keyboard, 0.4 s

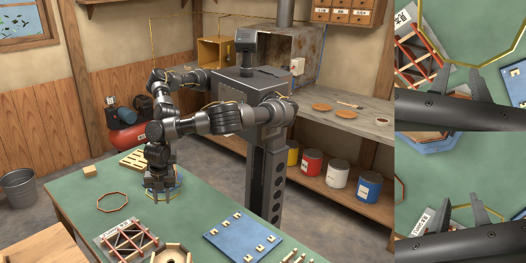R -163 766 1102, -1 100 1, 100 1 2, 33. L -160 766 946, 0 100 -1, 100 0 2, 32. Base. Camera 920, -2 45 89, 100 3 0

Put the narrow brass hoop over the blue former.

R> a11 r5 w80 e1 L> a14 r5 w81 e2
